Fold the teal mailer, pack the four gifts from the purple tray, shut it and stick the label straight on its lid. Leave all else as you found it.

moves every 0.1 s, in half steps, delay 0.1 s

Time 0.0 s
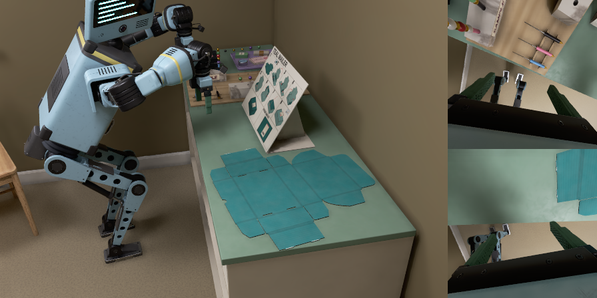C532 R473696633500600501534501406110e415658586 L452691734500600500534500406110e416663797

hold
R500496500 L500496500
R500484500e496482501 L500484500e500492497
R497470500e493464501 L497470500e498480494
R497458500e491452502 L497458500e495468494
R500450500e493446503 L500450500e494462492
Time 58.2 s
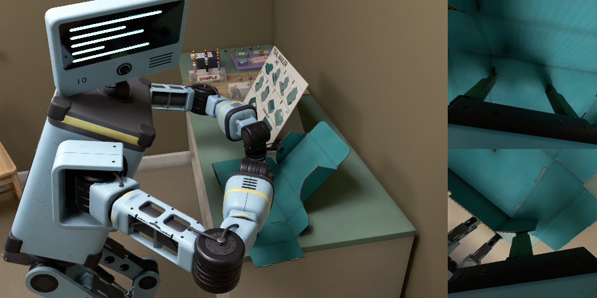C532 R506720490490598519588518456000e490665404 L517732544501600500516500401102e475677609

R504494566498522504500
R489498566498522501500
R472506561498524504500
R463510550498524504500
R475508530500514503500
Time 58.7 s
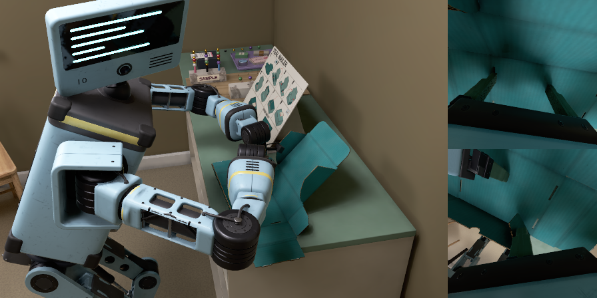C532 R504720506490598519576520438000e498666418 L517732544500600500516500401102e475677609

R495502507501508502500
R522496470500516503500
R539492437497530505500e479484448
R539494415495538507500e469482433
R529500405494538505500e461488429
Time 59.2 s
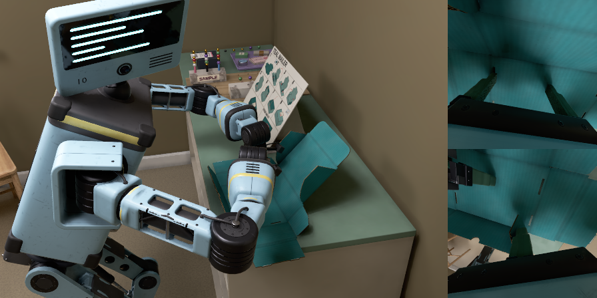C532 R507719500491598519562520424000e497666416 L517732544500600500516500401102e475677609

R534502411490534503500e466490442
R552500427489532499500e479488468
R583506456496528488500e492492486
R609512482502522477500
R619516494504520473500
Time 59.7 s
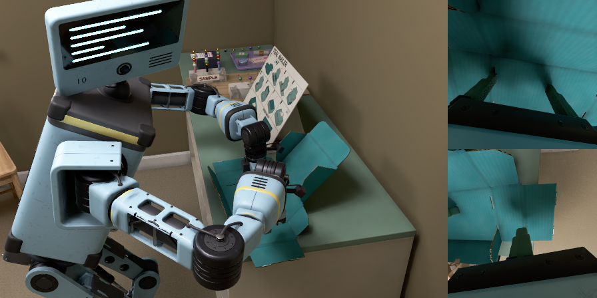C532 R522720482500599516536515408000e490663403 L517732544501600500516500401102e475677609

R620514498504518473500
R619516507504516476500
R610518519505512483500e526510545
R581518537509504492500e526510548
R550516552517496499500
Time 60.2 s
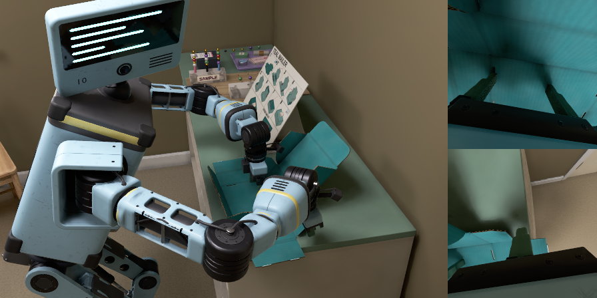C532 R553724484520596519525513404000e494666411 L517732544500600500516500401102e475677609

R514512558525492503500
R490508554529492505500
R488502536521494504500
R494502515
R499502506503500500500
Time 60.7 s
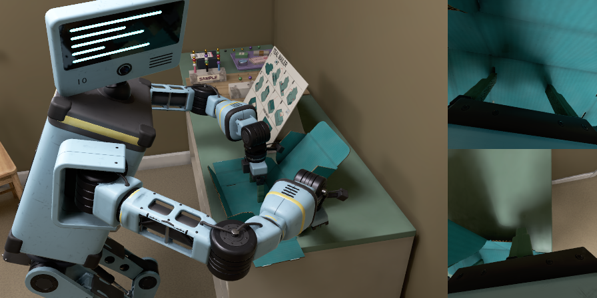C532 R554726496516591538530532410000e496671416 L517732544501600500516500401102e475677609

hold
hold
hold
R484498500500498500500
R469492500
R456482500
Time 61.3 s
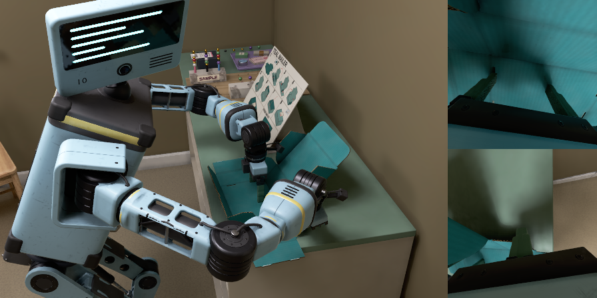C532 R554725496517591539530533410000e495671415 L517732544500600500516500401102e475677609

R450472505
R448468519
R454466532e501480494
R460472543
R466480550
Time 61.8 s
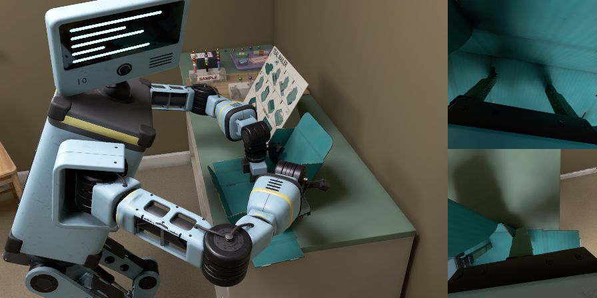C532 R541718499516591539530533410000e494668410 L517732544500600500516500401102e475677609

R477492560
R488500564
R503514564
R512524557
R509520534
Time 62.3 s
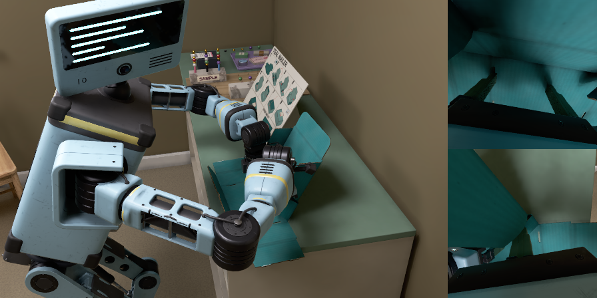C532 R536716514516591539530533410000e499668421 L517732544500600500516500401102e475677609

R501506507
R495476465e491482466
R488448438500500500540e481468438 L497508503500500500460
R487424446500500500540e485462453 L495474507500500500460
R485420479496500501540e497458484 L494438518499500498460
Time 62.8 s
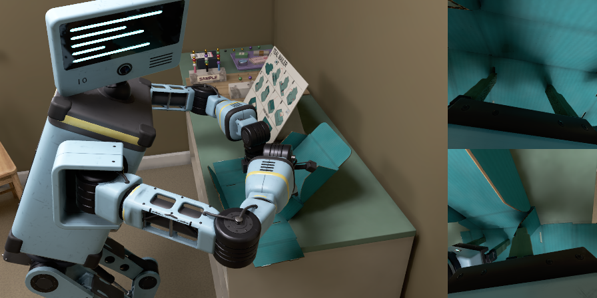C532 R536712511516591539530533410005e498666418 L517732544501600500516500401102e475677609

R470458511481502505531e516462526 L496434549491498489460
R451504535469504510500 L491460582486496480460
R440532546462506510500 L488480597484494477460
R440540546463506509500 L491484597484494477460
R448556537469506507500 L503490596488496479473
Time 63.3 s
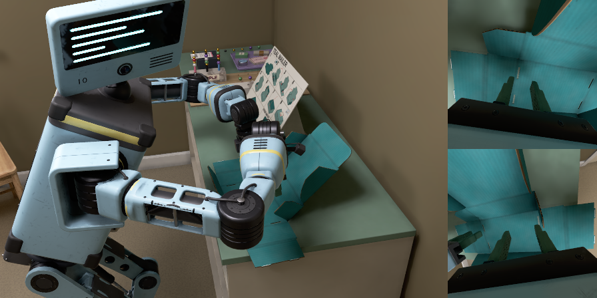C532 R526706514512597520526516405050e502658428 L515720559513599492518490402028e465673628

R463572527477504506500 L517498594495496484500e432490562
R480592514 L537512591504496489500e459490535
R494598502496500501500 L557522583509496492500e486496511
R499566496 L570530562510498497500e512504490
L578528540506500498500e531506475
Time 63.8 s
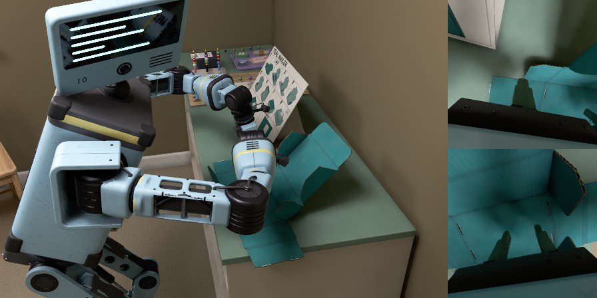C532 R517726520508600502523500403050e505666442 L522721584527596490520485403000e450671642

L566524506495502497500
L547516472484504493500
R500500500 L524510453475506492500
L508506450472508494500
L502504468481506495500
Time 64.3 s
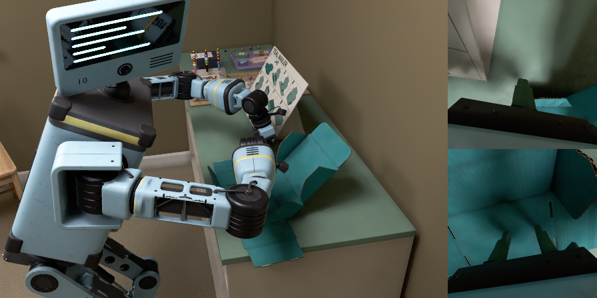C532 R517729520509600502523500403050e504667442 L537727583530594481516476404000e456675637

L499502486
L499500496497500500500
hold
hold
hold
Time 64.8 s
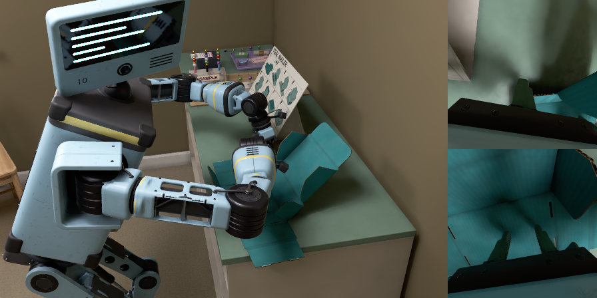C532 R517729520509600502523500403050e504667442 L537727579531591472513467407000e455677637

R500510500
R499522498 L497498500
R497526497 L481490492
R497524497500502500500 L463480486
R499520496500502500500 L455470482500502500500
L454466475
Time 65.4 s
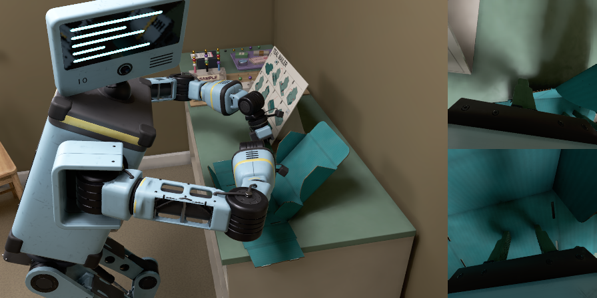C532 R517732520509600502523500403050e504669442 L533724578532591472513467407000e453677638

L465464464
L475464453500500500500e512484496
L483472444
L494480438
L507492435
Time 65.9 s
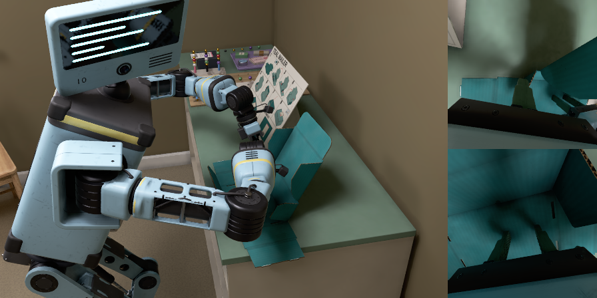C532 R517732520509600503523501403050e504669442 L524715568532591472513467406000e454673639

L519500438
L530514445
L536524455
L525520474
L505512493
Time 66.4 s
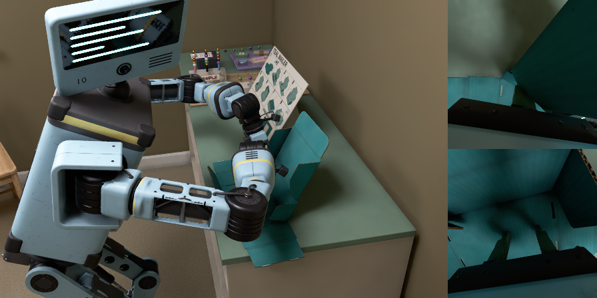C532 R517732520509600503523501403050e504669442 L530716553532591472513467406000e464676628

L477496532e477490532
L458480570e451482560
L462482593506498501500e443478564
L471496598511496504500
L468498588519494508500
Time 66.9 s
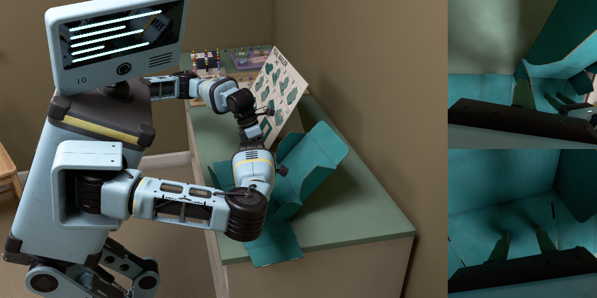C532 R517732520509600503523501403050e504669442 L524714564532591474513469406000e456673637

L453500572523494512500
L425510540518496519500
L399520512506498523500
L388526498500500526500e465498523
L388528495499500527500e465498520
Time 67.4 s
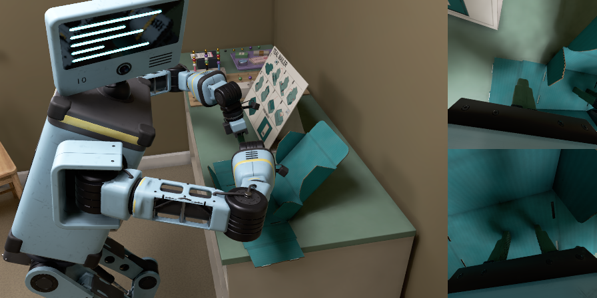C532 R517732520509600503523501403050e504669442 L507716579520597488520484403000e446670645

L388526492499500527500e467504516
L389526490499500524500e467506516
L392528477499500518500
L407524462499500511500
L454516434490500503500
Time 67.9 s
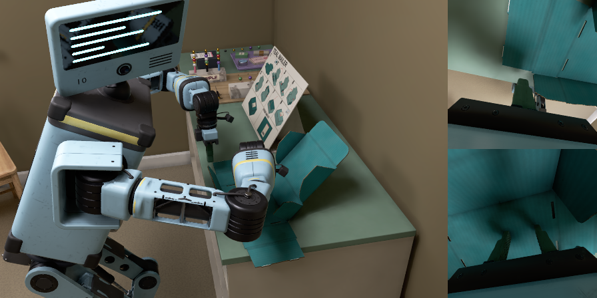C532 R517732520509600503523501403050e504669442 L477723576500599487523487403000e437671650

L506508418483498498500
L542496450486498499500
L562484497494500499500
L571474512e525480490
L571472499e538480480
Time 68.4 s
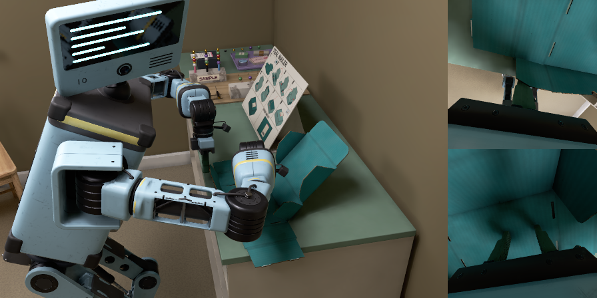C532 R517732520509600503523501403050e504669442 L478723564500598478523479405000e444676645

L566474477
L559478458
L545488441
L529494431
L508506427
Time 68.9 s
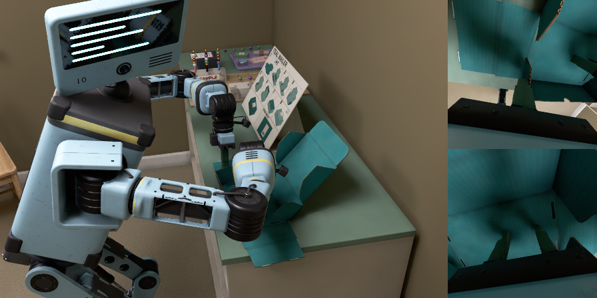C532 R517732520509600503523501403050e504669442 L493717556500598478523479405000e457674636

L492512432
L490512459
L498504491
L509494537
R499512496 L512488572
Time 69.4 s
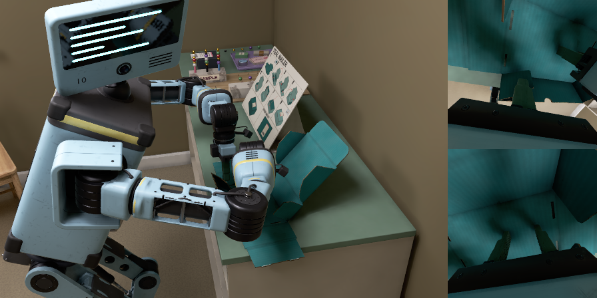C532 R517732520509600503523501403050e504669442 L493719543500598479523479405000e465676627

R500472497e503480497 L498492589501500502500e446478564
R499426496498500501520e506456495 L482502592504500502540
R501394492e506442488 L486506591508500501540
R501398479e502446477 L500514592514500501540
R510430446501500504500e493466447 L525526588520500499540
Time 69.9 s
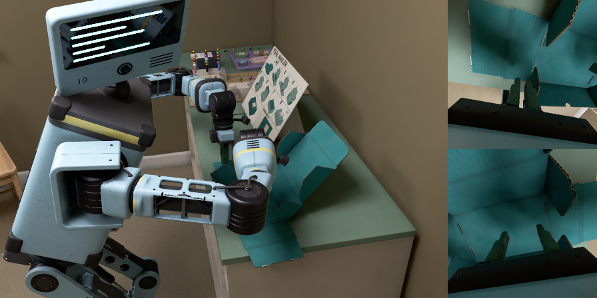C532 R517719518508600502523500403065e505661440 L492718566500598481523482404018e451672641

R515466413503500507500e482486417 L540538578522502498540
R519488392505500509500e471496400 L535548556517502499540
R517496391502500509500e465500402 L522554536512500498529
R516504392502500509500e460506409 L511546520
R515516398502500509519e459508420 L503534507
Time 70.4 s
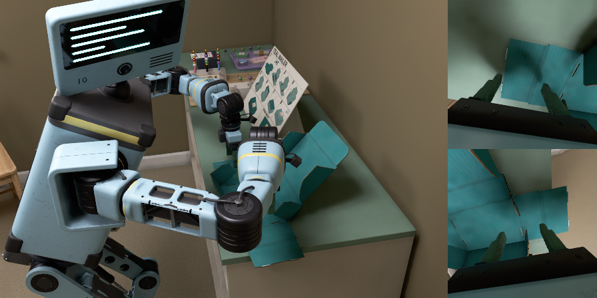C532 R521708496503600505523504403070e499657419 L500728584500600496522496403090e447672644

R515546413499500506500 L500518500
R513576433496500501500
R510594456494500499500
R507592471
R501568486497500500500
